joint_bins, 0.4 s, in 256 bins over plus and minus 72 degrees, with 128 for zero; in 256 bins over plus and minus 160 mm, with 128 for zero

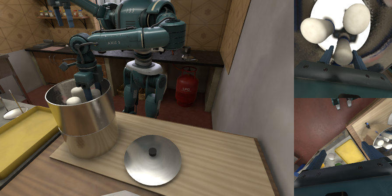R joints 125 30 -96 98 -58 98 -112, 405 -99 475, 0 0 -100, 0 100 0, 110. L joints 86 45 -90 92 87 -87 166, 501 229 232, 0 0 -100, -88 -48 0, 56. Torso joints 499. Base. Camera 730 724 542, -62 -57 -53, -67 74 -2

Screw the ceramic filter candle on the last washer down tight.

128 128 128 128 128 128 128 255 128 128 128 128 128 128 126 88 128 128 128 128
